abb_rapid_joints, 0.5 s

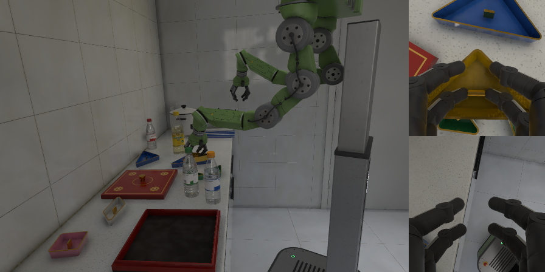R joints -5 -25 96 49 112 131 -91, 528 -245 349, 27 -32 -91, -77 -64 0, 27, tips 18 -22 146, 18 22 146, -18 22 146, -18 -22 146. L joints 5 -12 47 59 43 -82 73, 581 168 108, 42 -27 -86, -54 -84 0, 27, tips 18 22 146, 18 -22 147, -18 -17 146, -18 17 146. Torso joints 841. Base. Camera -197 1171 538, 56 -79 -26, -82 -57 -6
T_ROB_R: MoveAbsJ [-4.7,-25.4,96.4,49.1,111.6,131.0,-90.6], vmax, fine, tool0;
T_ROB_R: g_MoveTo 27.4;
T_ROB_R: Set_thumb [18.4,-21.8,146.3];
T_ROB_R: Set_index [18.4,21.7,146.4];
T_ROB_R: Set_middle [-18.4,21.7,146.4];
T_ROB_R: Set_ring [-18.4,-21.7,146.4];
T_ROB_L: MoveAbsJ [5.3,-12.3,46.7,58.8,42.8,-82.4,72.6], vmax, fine, tool0;
T_ROB_L: g_MoveTo 27.2;
T_ROB_L: Set_thumb [18.4,21.7,146.3];
T_ROB_L: Set_index [18.4,-21.6,146.5];
T_ROB_L: Set_middle [-18.4,-17.4,145.8];
T_ROB_L: Set_ring [-18.4,17.3,145.9];
Set_torso [841.4];
Set_base [0.0,0.0,0.0];

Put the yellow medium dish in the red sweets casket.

T_ROB_R: MoveAbsJ [-4.3,-25.2,96.1,49.1,112.1,130.7,-90.7], vmax, fine, tool0;
T_ROB_R: Set_thumb [18.4,-21.9,146.3];
T_ROB_R: Set_index [18.4,22.0,146.5];
T_ROB_R: Set_middle [-18.4,22.0,146.5];
T_ROB_R: Set_ring [-18.4,-22.0,146.5];
T_ROB_L: MoveAbsJ [5.0,-12.2,46.7,58.8,42.5,-82.5,73.0], vmax, fine, tool0;
T_ROB_L: g_MoveTo 27.9;
T_ROB_L: Set_thumb [18.4,21.9,146.4];
T_ROB_L: Set_index [18.4,-22.2,146.2];
T_ROB_L: Set_middle [-18.4,-0.6,138.9];
T_ROB_L: Set_ring [-18.4,0.4,139.0];
Set_base [-34.0,87.2,-3.0];
